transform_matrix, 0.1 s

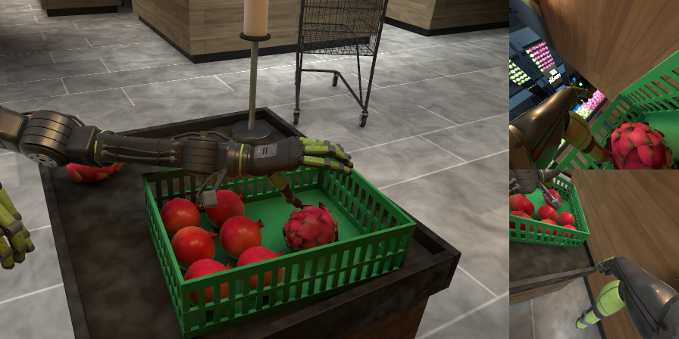R 466 30 186, 0 0 -100, 100 0 0, 96, tips 15 -12 123, 21 106 124, 4 106 125, -13 107 122, -28 104 102. L 846 382 134, 75 28 -59, -63 5 -78, 96, tips 14 16 121, 21 -110 122, 4 -111 124, -13 -111 119, -28 -107 100. Camera 908 -288 563, -23 82 -52, 96 29 4
right matrix: -0.001 1.000 -0.002 0.466 1.000 0.001 -0.002 0.030 -0.002 -0.002 -1.000 0.186; gripper: 0.096; thumb: 0.015 -0.012 0.123; index: 0.021 0.106 0.124; middle: 0.004 0.106 0.125; ring: -0.013 0.107 0.122; little: -0.028 0.104 0.102
left matrix: 0.190 -0.628 0.755 0.846 -0.957 0.052 0.284 0.382 -0.218 -0.777 -0.591 0.134; gripper: 0.096; thumb: 0.014 0.016 0.121; index: 0.021 -0.110 0.122; middle: 0.004 -0.111 0.124; ring: -0.013 -0.111 0.119; little: -0.028 -0.107 0.100

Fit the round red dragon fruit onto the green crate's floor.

right matrix: 0.000 1.000 -0.001 0.466 1.000 0.000 -0.002 0.030 -0.002 -0.001 -1.000 0.186
left matrix: 0.198 -0.599 0.776 0.850 -0.957 0.054 0.286 0.379 -0.213 -0.799 -0.563 0.140; thumb: 0.015 0.016 0.121; middle: 0.004 -0.110 0.124; little: -0.028 -0.109 0.099
